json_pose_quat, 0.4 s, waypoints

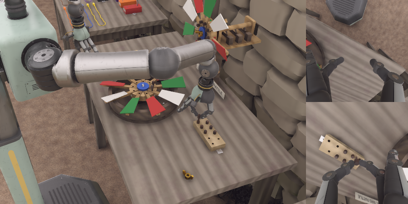R 614 -335 112, -3 5 -100, -51 86 6, 9, tips 0 -15 144, 23 84 143, 0 12 146, -23 81 144. L 362 321 142, 1 -6 -100, -24 97 -6, 65, tips 0 42 145, 23 -103 129, 0 -41 146, -23 -102 129. Base. Camera -103 -1148 1049, 40 66 -63, 86 -51 1
{"right": {"position": [0.614, -0.335, 0.112], "rotation": [0.009, 0.265, -0.964, -0.029], "gripper": 0.009, "thumb": [0.000, -0.015, 0.144], "index": [0.023, 0.084, 0.143], "middle": [0.000, 0.012, 0.146], "ring": [-0.023, 0.081, 0.144]}, "left": {"position": [0.362, 0.321, 0.142], "rotation": [0.001, 0.121, -0.992, 0.031], "gripper": 0.065, "thumb": [0.000, 0.042, 0.145], "index": [0.023, -0.103, 0.129], "middle": [0.000, -0.041, 0.146], "ring": [-0.023, -0.102, 0.129]}, "base": [0.000, 0.000, 0.000]}

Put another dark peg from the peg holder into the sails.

{"right": {"position": [0.597, -0.188, 0.153], "rotation": [0.009, 0.283, -0.959, -0.026], "gripper": 0.000, "thumb": [0.000, -0.007, 0.142], "index": [0.023, 0.089, 0.139], "middle": [0.000, 0.000, 0.141], "ring": [-0.023, 0.080, 0.144]}, "left": {"gripper": 0.066, "ring": [-0.023, -0.102, 0.130]}, "base": [0.000, 0.000, -0.001]}
